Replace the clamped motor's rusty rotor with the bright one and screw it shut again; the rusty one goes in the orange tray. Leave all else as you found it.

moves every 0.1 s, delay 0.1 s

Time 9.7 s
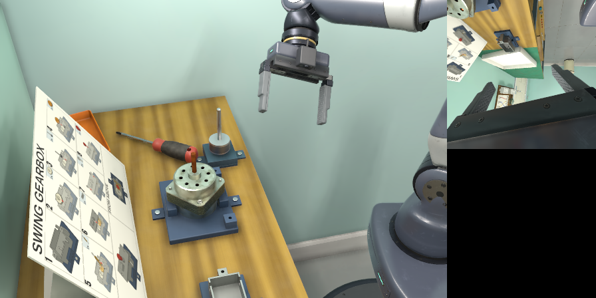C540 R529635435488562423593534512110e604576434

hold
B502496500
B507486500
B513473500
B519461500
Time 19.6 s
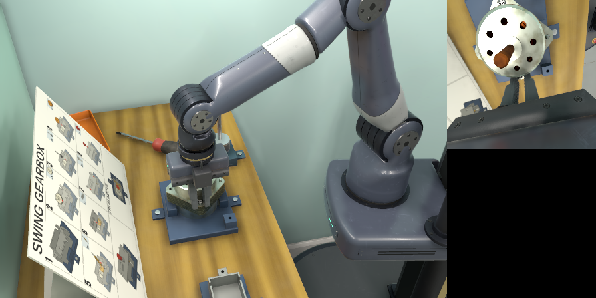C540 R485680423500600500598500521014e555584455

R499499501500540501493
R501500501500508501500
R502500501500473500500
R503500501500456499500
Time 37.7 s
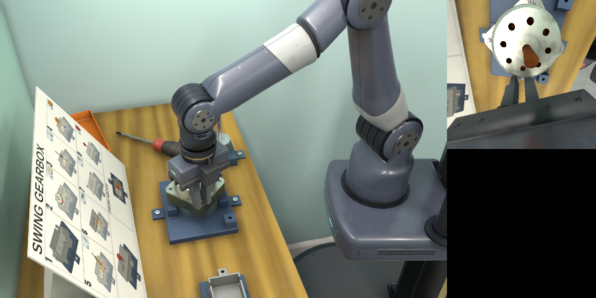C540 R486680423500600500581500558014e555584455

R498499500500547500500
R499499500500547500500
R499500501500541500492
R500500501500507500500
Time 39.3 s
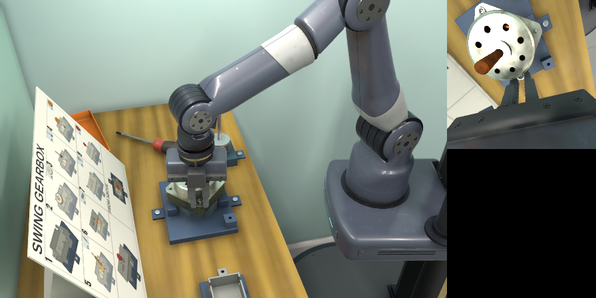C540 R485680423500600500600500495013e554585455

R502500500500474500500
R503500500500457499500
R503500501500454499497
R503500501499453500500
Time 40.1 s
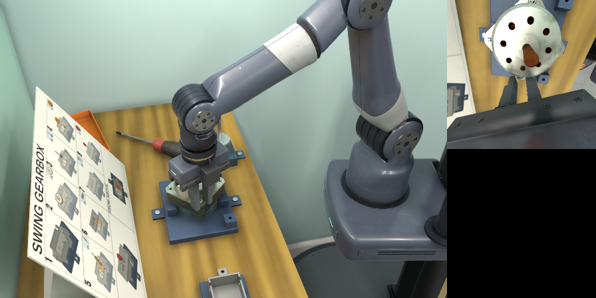C540 R486680423500600500581500559014e555584455

R498499500500547500500
R499499501500547500500
R499500501500540500493
R500500501500508500500
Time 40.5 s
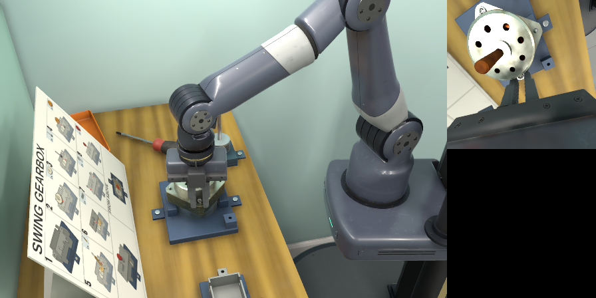C540 R485680423500600500600500496014e554585455

R502500500500473500500
R503500501500457500500
R503500501500454500497
R503500501499454500497
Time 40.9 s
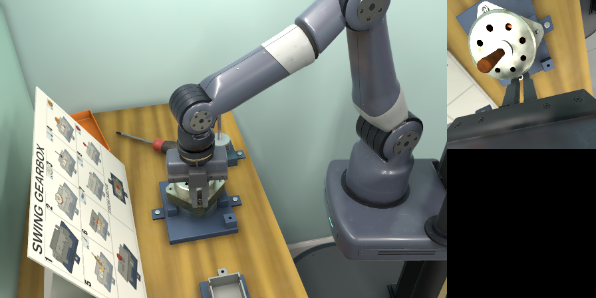C540 R485680423500600500599500517010e555584455

R502500502499457500500
R501500501500473500500
R501500501500490500500
hold
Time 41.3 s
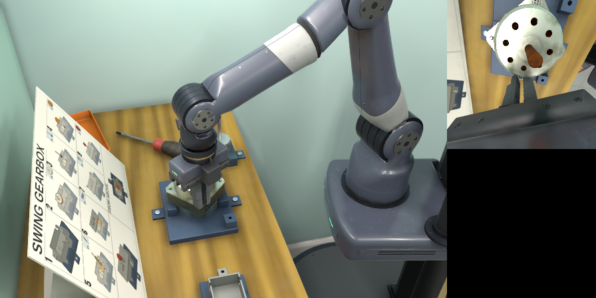C540 R486680423500600500574500568010e555584455

hold
hold
hold
R500500500500519500510
R499500499500539500504
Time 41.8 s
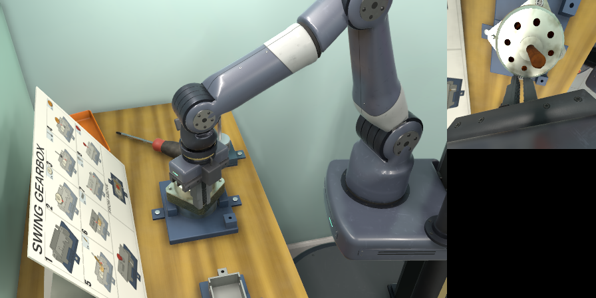C540 R486680423500600500575500566010e556584455

R498500500500546500500
R498499500500547500500
R499499501500546501500
R499499501500541501493
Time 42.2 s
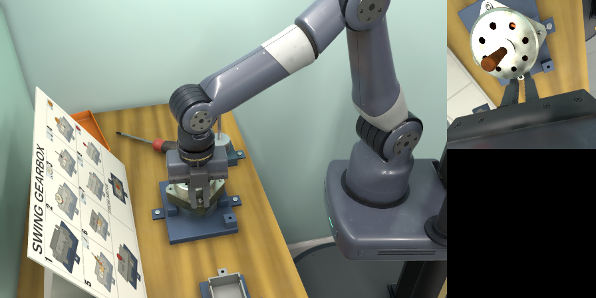C540 R485680423500600500600500504014e554585455

R500500501500508500500
R502500501500473499500
R503500501500457500500
R503500501500453500497
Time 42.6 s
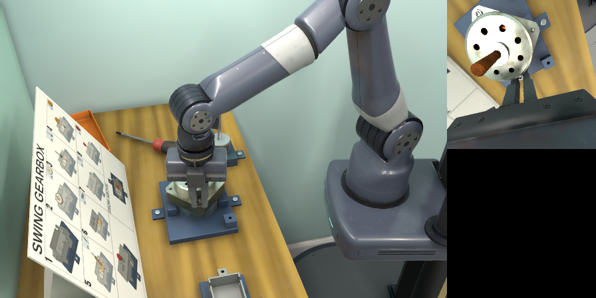C540 R485680423500600500600500508010e554585455

R503500501500454499497
R502500502500459499504
R501500501500491500500
R499499500500527500500
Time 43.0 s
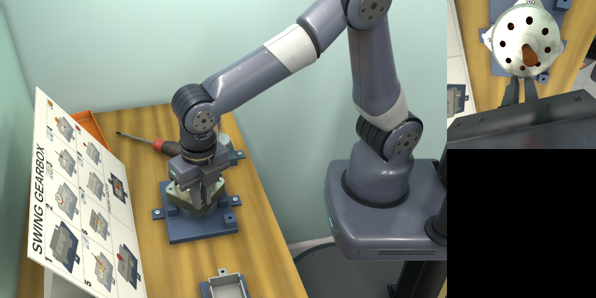C540 R486680423500600501579500562014e555584455

R498499500500543500500
R498499500500547500500
R499500500500547501500
R499500501500540501493
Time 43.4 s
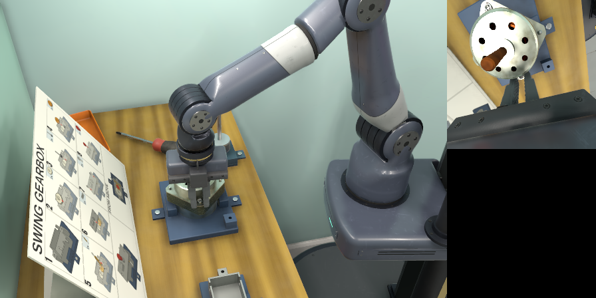C540 R485680423500600500600500504014e554585455

R501499501500508500500
R502499501500473500500
R503499501500456500500
R503499502500454499497
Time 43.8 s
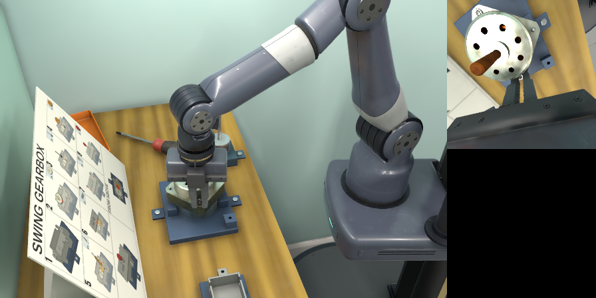C540 R485680423500600500600500508010e555584455

R503499502500454499497
R502499502499460500510
R500499501500493500504
R499499500500527500500
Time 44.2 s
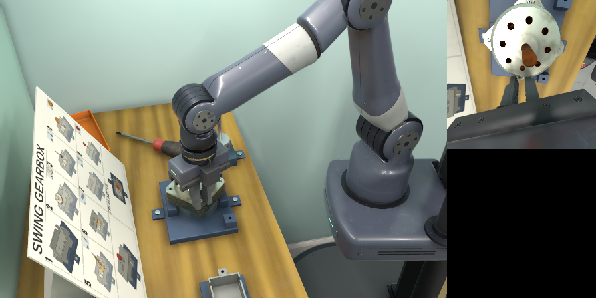C540 R486680423500600500578500562019e555584455

R499500500500543500500
R499500501500547500500
R498499500500547500500
R499499500500540500493
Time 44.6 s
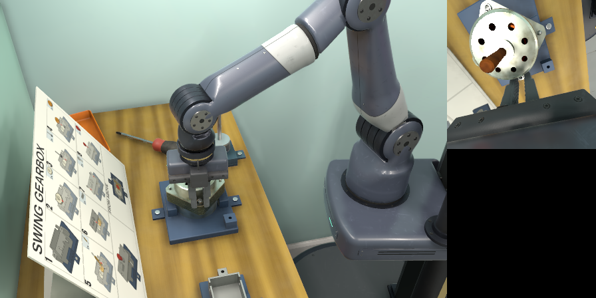C540 R485680423500600500600500503014e555584455

R501500501500507500500
R502500501500473500500
R503500501500456500500
R503500501500453500497
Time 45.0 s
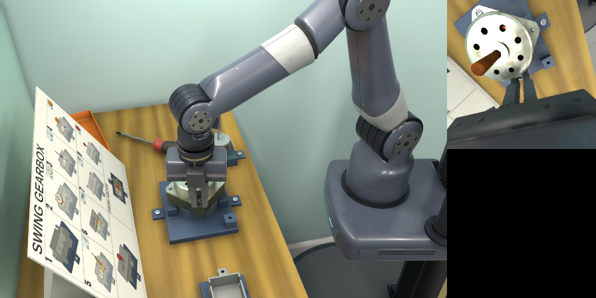C540 R485680423500600500600500508010e554585455

R503500502500454500500
R502500502500461500510
R501500501500492500504
R499500500500527500500
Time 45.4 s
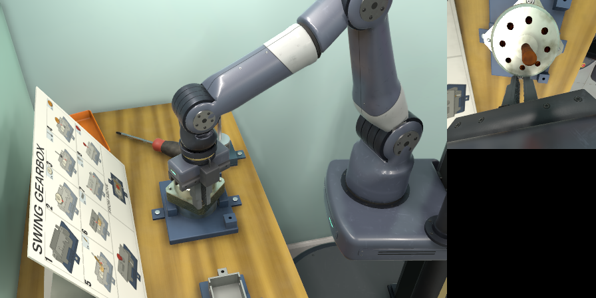C540 R486680423500600501578500562014e555584455

R498499500500544500500
R498499500500546500500
R499500501500546501500
R499500501500539501493
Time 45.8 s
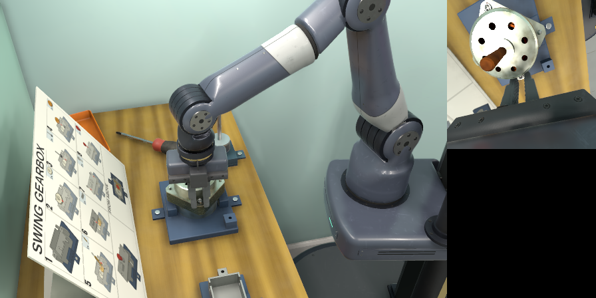C540 R485680423500600500600500504014e554585455

R500499501500508500500
R502499501500474500500
R503499501499457500500
R503499501499454499497
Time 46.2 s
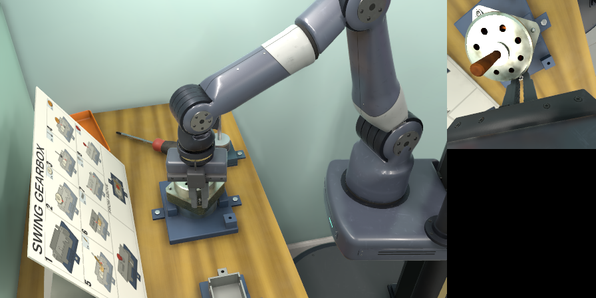C540 R485680423499600500600500508010e555584455

R503499501500453499497
R502499502500459500504
R501499501500492500500
R499499500500527500500
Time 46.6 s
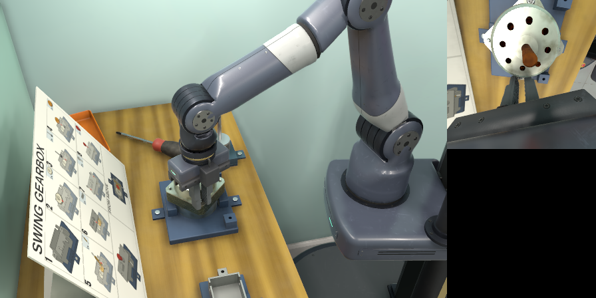C540 R486680423500600500579500562014e555584455

R498500499500544500500
R499500500500547500500
R499499501500547500500
R499499501500540501493
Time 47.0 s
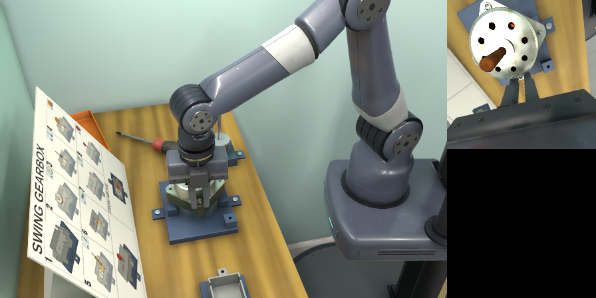C540 R485680423500600500600500504014e555584455

R500500501500507500500
R502500501500473500500
R503500501500457500500
R503500501500454500497
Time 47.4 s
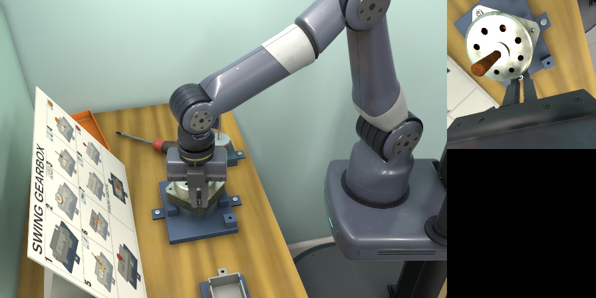C540 R485680423500600500600500507010e555584455

R503500502500453499497
R502500502500460499504
R501500501500492500500
R499499500500527500500
